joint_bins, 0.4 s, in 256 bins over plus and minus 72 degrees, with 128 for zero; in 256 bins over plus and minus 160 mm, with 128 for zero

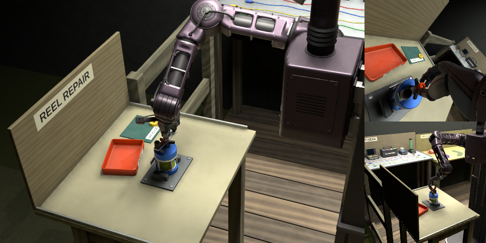R joints 104 -3 -132 93 87 -81 156, 473 -10 132, 0 0 -100, 45 -89 0, 10, tips 12 28 104, 20 52 105, 5 51 104, -8 34 53, -17 33 47. Torso joints 754. Base. Camera -98 1067 1075, 35 -73 -59, -92 -39 -6

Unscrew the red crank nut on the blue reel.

133 141 124 155 86 147 101 0 128 128 128 128 128 128 128 128 128 128 128 126 128 128 126 128 128 128 128
